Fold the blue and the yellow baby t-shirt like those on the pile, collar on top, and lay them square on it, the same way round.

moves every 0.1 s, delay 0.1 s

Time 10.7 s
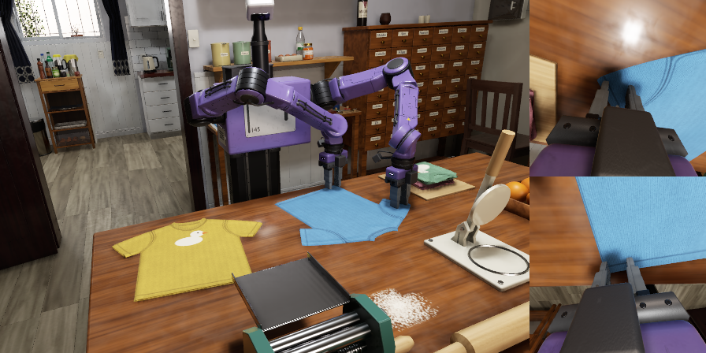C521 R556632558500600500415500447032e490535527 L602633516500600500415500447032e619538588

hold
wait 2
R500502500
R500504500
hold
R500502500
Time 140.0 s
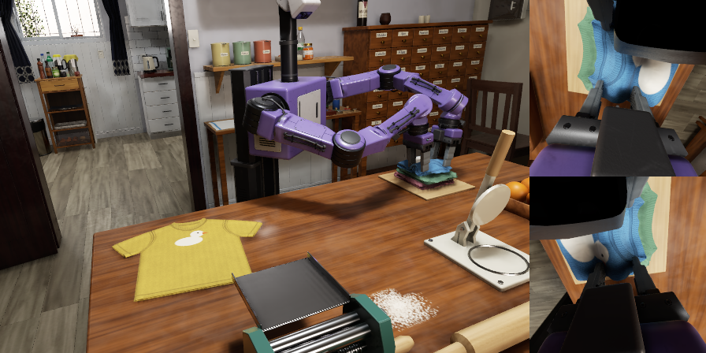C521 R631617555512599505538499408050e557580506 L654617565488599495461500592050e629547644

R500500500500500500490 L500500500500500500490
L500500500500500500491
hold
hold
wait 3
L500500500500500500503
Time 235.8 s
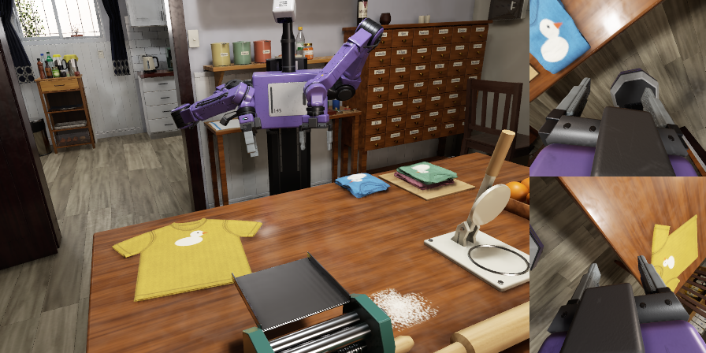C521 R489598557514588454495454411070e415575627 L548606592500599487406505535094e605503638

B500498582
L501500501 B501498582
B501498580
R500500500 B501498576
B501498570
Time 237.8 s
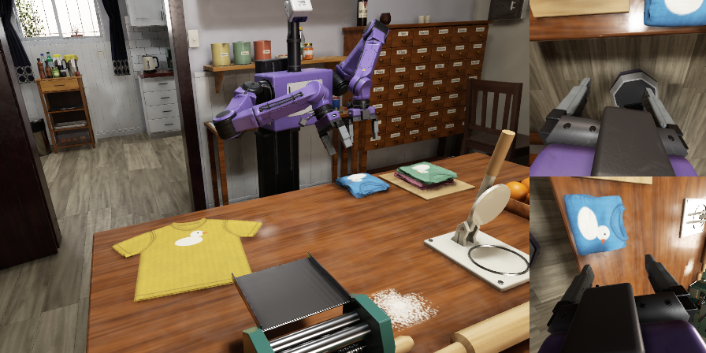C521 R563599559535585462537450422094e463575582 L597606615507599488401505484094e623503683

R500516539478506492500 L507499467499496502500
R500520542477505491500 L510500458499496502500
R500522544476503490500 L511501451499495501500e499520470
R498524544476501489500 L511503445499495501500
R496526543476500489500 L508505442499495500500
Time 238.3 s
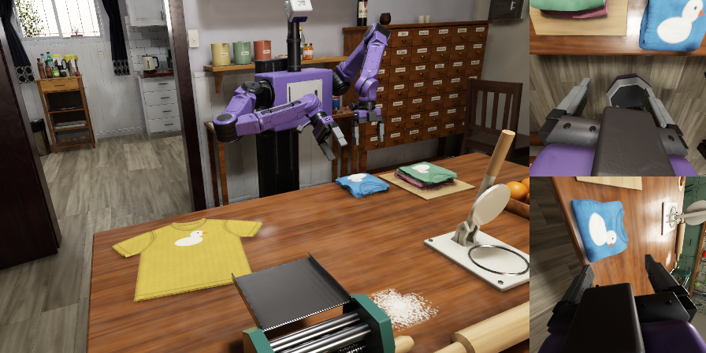C521 R563605573539568438526427437094e462579583 L600605602505599488402502478094e623508676

R492529540476500489500 L501508440499494501500
R490531539478500490500 L493511439500494501500
R488532534479500490500e509531511 L483515442500494501500
R488530530481499491500 L474519447500494501500
R487527524484499493500 L467524454500494501500
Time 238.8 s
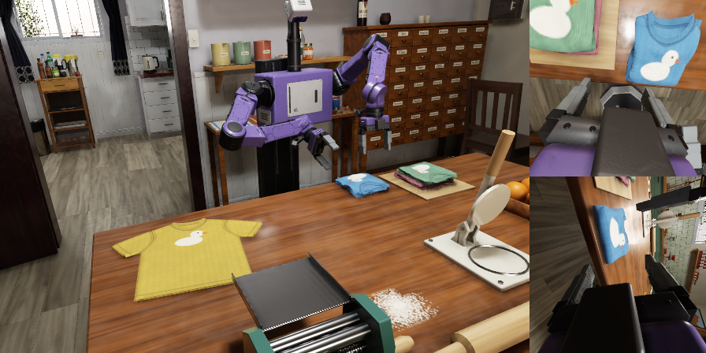C521 R560616588545541421516409462094e466588585 L600608580505599489404501471094e617519660

R488523519488499495500 L463529461500495501500e467543465
R489519513491500496500 L464533468500495501500
R491516508493500497500 L466535473500496501500
R493512504495500498500 L472532479500497501500
R494508502496500498500 L478527484
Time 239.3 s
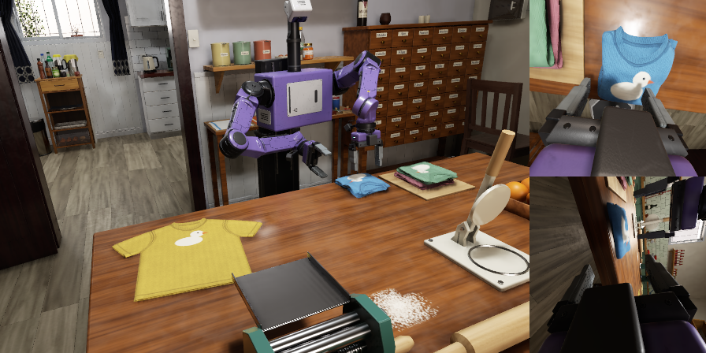C521 R556625595548524416509403477094e466596589 L587619565504599490407500464094e604535647

R496504500 L486518490
hold
hold
hold
L499500500
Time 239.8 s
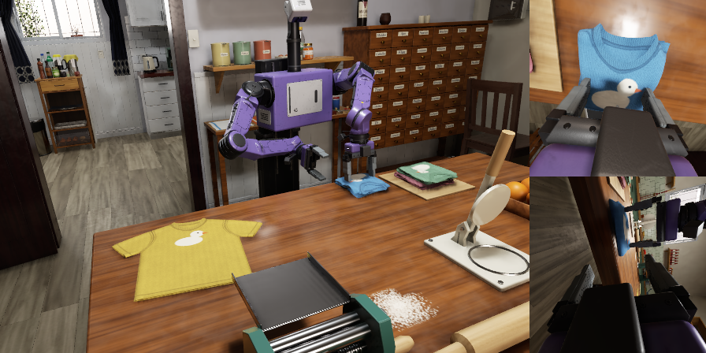C521 R555627596548520415508402481094e465597590 L582626561504599490407500463094e599544643

L499500500500499500500
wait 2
L500500500500500500500
hold
L501502500
L501504500
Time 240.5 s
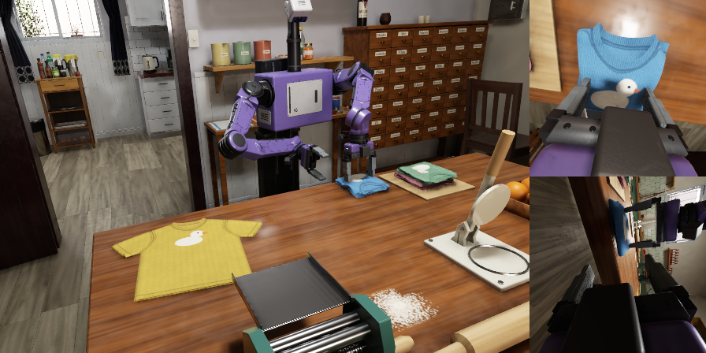C521 R555627596548520415508402481094e465597590 L581626561504599490407500462094e598544643

L501506500
L501507500
L500507500
L500508500
L500508500
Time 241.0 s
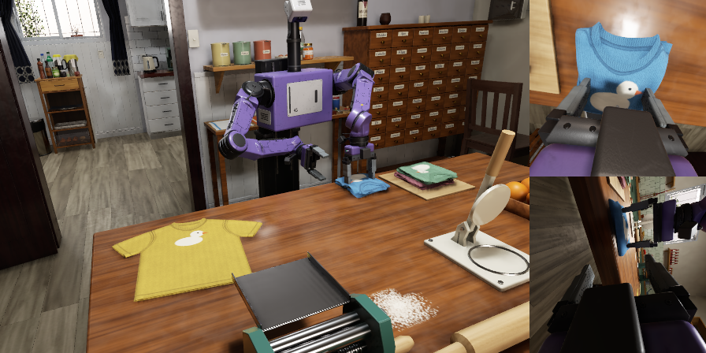C521 R555627596548520415508402481094e465597590 L581628561504599490407500463094e598545643

L501508500
L501508500
L501508500e503508499
Le504507499
L500500500e500500500
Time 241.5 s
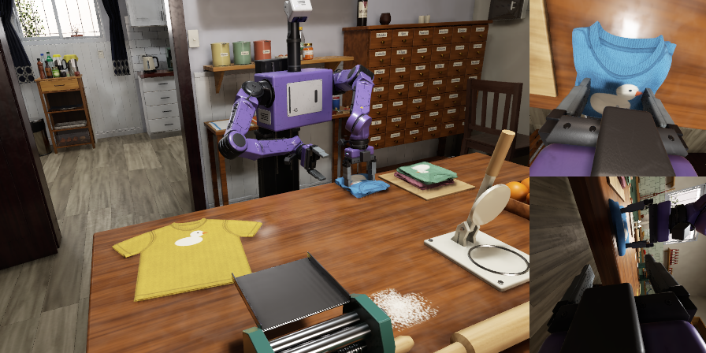C521 R555627596548520415508402481094e465597590 L582631561504599490407500463093e598547643

hold
hold
hold
hold
hold
L500501501
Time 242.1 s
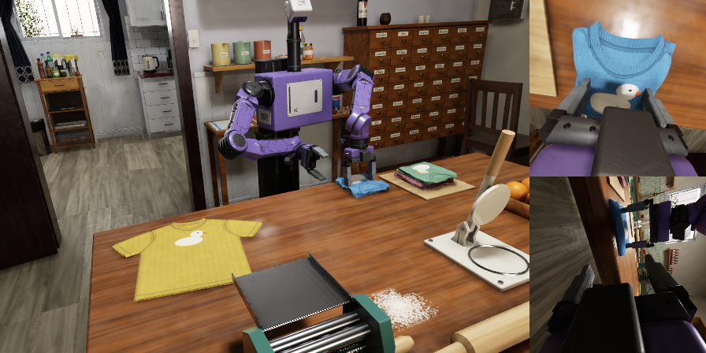C521 R555627596548520415508402481094e465597590 L582630561504599490407500462094e598547643

L499501503501500500500
R501501499 L498501506
R501502498 L496502510502500501500e508497502
R501502497 L494502514503500502500e510495503
R501503497 L493502517504500502500e511494504
R502503496 L492502520504500502500e510491504
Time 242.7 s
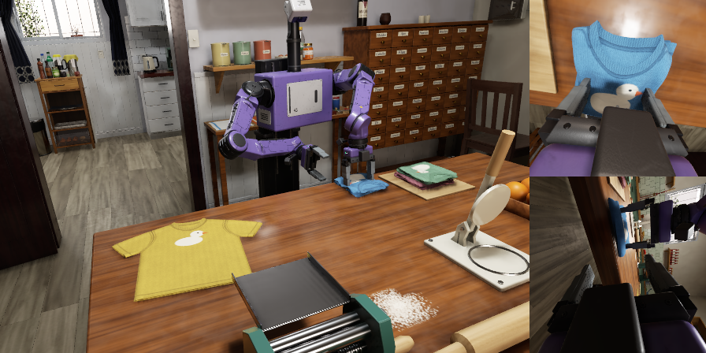C521 R555628595548520415507402481094e466597590 L581631563504600492407500462094e600545643

R502503496 L491502521504500502500
R502503496 L490501521504500502500
R502503496 L491502521505501502500
R502503496 L492502520505501502500
R501503497 L493502517
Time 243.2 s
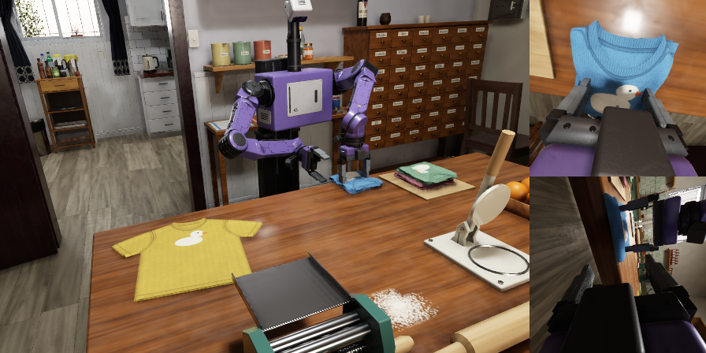C521 R555629594548520415507402481094e466596590 L578631570502600496407500463094e602541645

R501502497 L494502513503500502500
L496502509
R501501499
hold
hold
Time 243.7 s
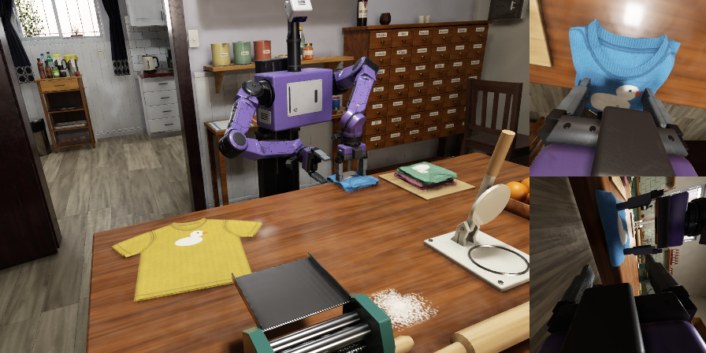C521 R556629593548520415508402481094e466596589 L576631575500600499407500463094e604539645

hold
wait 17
R501501497500500500472
R503502494
R506503488
R509504483499500500500
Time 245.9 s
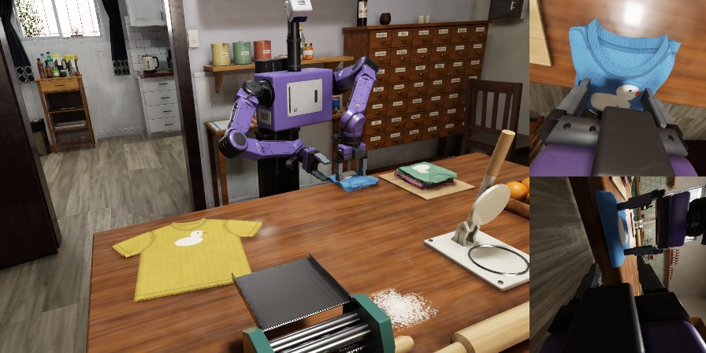C521 R556630592548520415508402481066e466596589 L576631575500600500407500463094e604539645

R511504479
R512504476
R512503476499500499500
R511502476
R509502480499500499500
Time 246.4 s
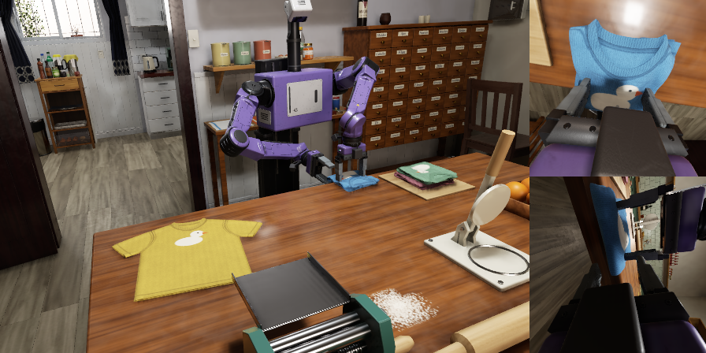C521 R560631585548519415507402482066e467593587 L576631575500600500407500463094e604539645

R507501484499500500500
hold
R502500495
hold
hold
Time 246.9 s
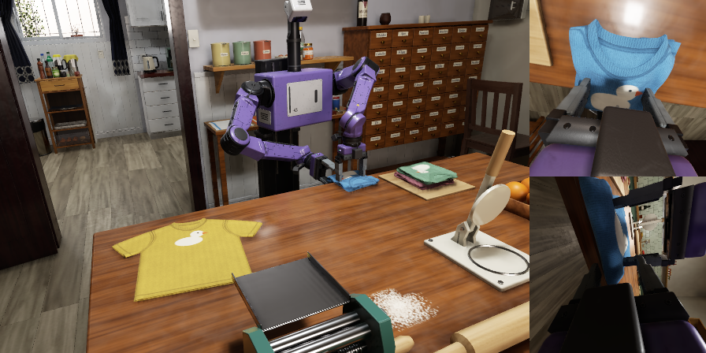C521 R562632579548518414507402483066e468592586 L576631575500600500407500463094e604539645

hold
hold
R500500500500500500493
hold
R500500500500500500493
hold
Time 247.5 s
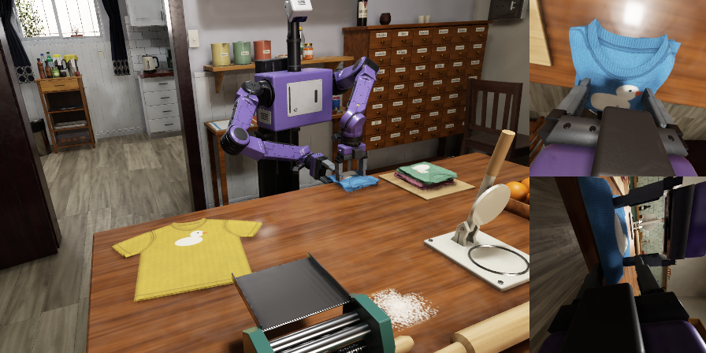C521 R562632579548518414507402483059e468591586 L576631575500600500407500463094e604539645

R500500500500500500493
hold
R500500500500500500493
hold
R500500500500500500493
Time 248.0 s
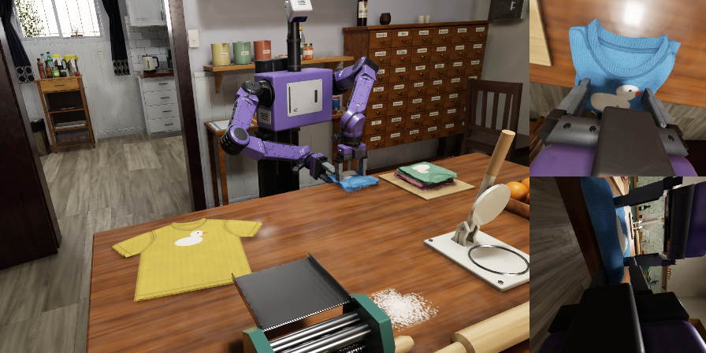C521 R562632579548518414507402483038e468591586 L576631575500600500407500463094e604539645

hold
R500500500500500500493
hold
R501500500500500500493
hold
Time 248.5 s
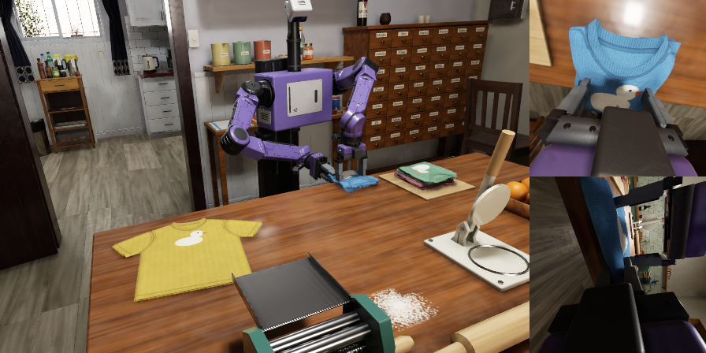C521 R562632579548518414507402483024e468591586 L576631575500600500407500463094e604539645

R501500500500500500493
hold
R500500499500500500496
hold
R500500499500500500497
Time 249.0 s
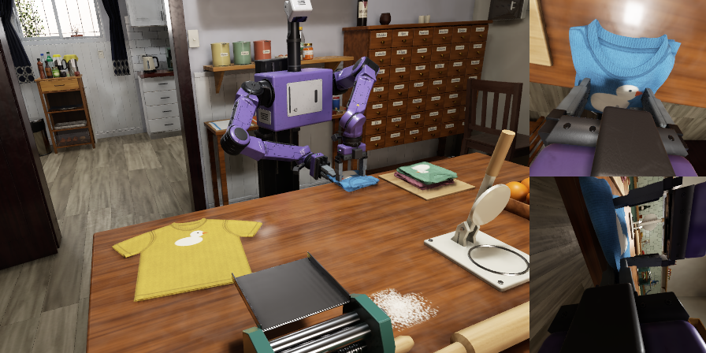C521 R562632579548518414507402483010e468592586 L576631575500600500407500463094e604539645

R500500500
R500500500500500500497
hold
R500500500500500500497
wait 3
L500493501
L501484501
L502474502499501501500
L504468503498503501500
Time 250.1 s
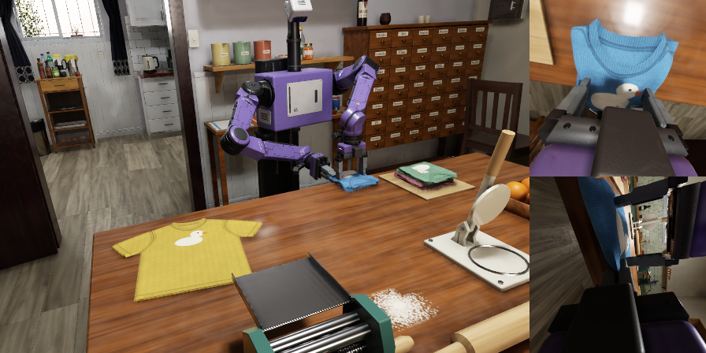C521 R562632579548518414507402483009e468591586 L576629575500600500407500463094e604538646

L506466504494509501500
L509468507491514500500e523472520
L513473509488519500500e529472524
L515477511487521499500
L516481512486522499500
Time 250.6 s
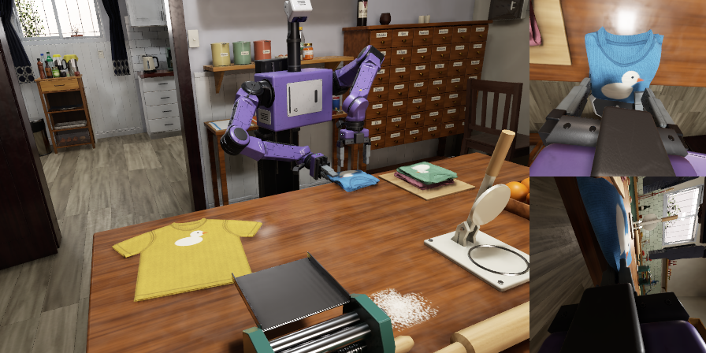C521 R562632579548518414507402483009e468591586 L579617577498600491403496477094e610529651

L515484512486522499500
L514488511488522496500
L512491510490522493500
L512494510492522489500
L511494510493522487500e506489513
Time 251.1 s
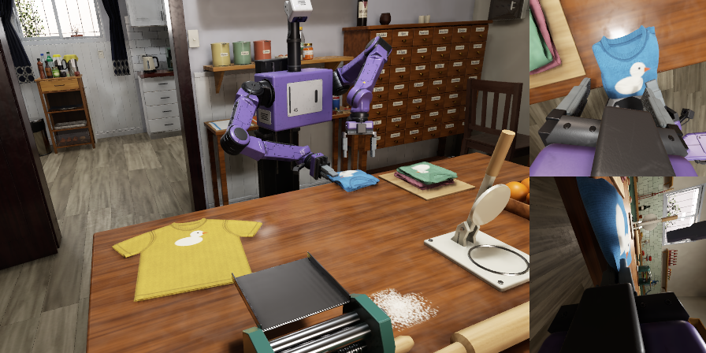C521 R562632579548518414507402483009e468591586 L585612581497597475400499506094e620521661

L511495510494521486500
L510495511494521486500
L510495511494521486500
L509496512494521486500
L509496512494521486500
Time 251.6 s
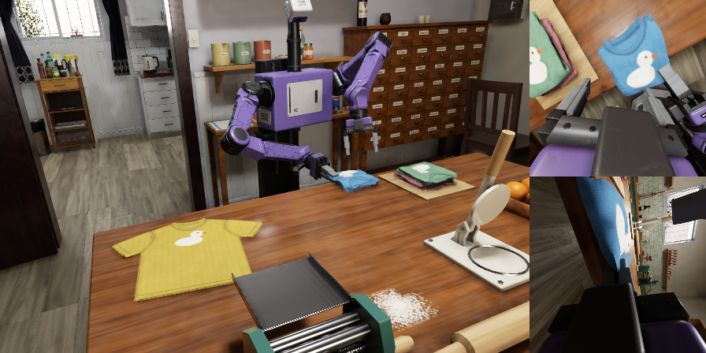C521 R562632579548518414507402483009e468592586 L589610585505594467406516530094e622516666

L509497513494521486500
L508497512493521486500e502488514
L507497513493521486500e502489514
L505497512493521485500e501490513
L504498512494521485500e500490512
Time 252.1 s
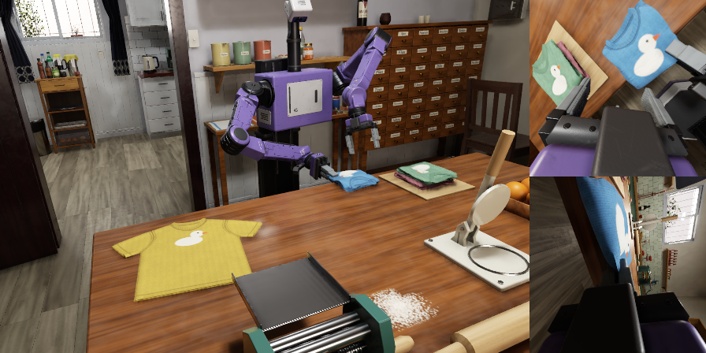C521 R562632579548518414507402483009e468591586 L592609590512588455424538554094e622511671

L503498511494521485500
L502498511494521486500
L501499511493521486500
L499499511493521486500
L498500510492520486500
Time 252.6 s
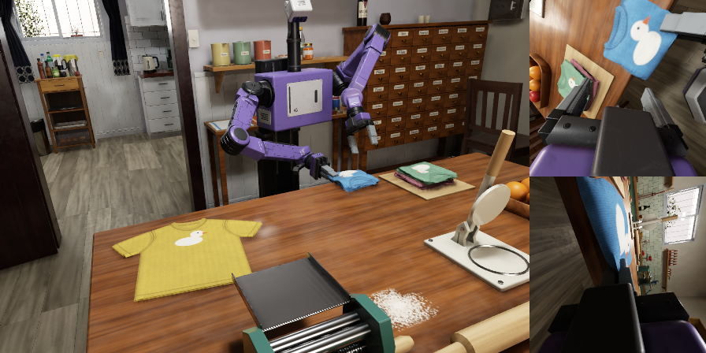C521 R562632579548518414507402483009e468591586 L593608594514581443450555567094e622508675

L497501510491518486500
L494505512487512487500
L490509515483507487500
L485514518479503489500
L481519520476501490500
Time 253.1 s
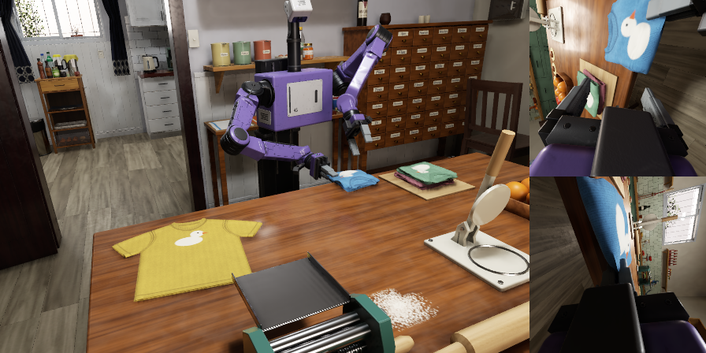C521 R562632579548518414507402483009e468592586 L592610598516569429474572564094e625509676

L480523520475501490500e493545451
L480528519474501491500
L480532513474501490500
L479537507475501490500
L478537498477501491500
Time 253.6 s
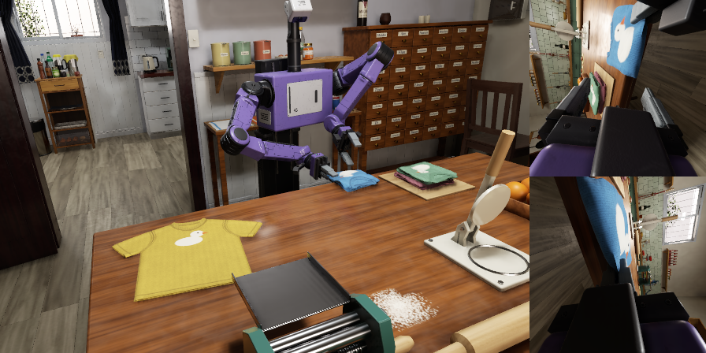C521 R562632579548518414507402483009e468592586 L586618605523544413484590541094e622526659

L478535491480501492500
L484526484485501494500
L491517480490501496500
L497509483
hold
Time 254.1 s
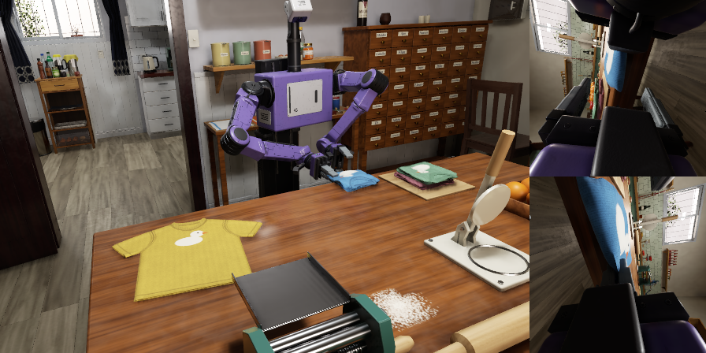C521 R562632579548518414507402483009e468592586 L579631601525518405493598517094e614552646

hold
hold
hold
L502500496500500500472
L504500492
L507500485
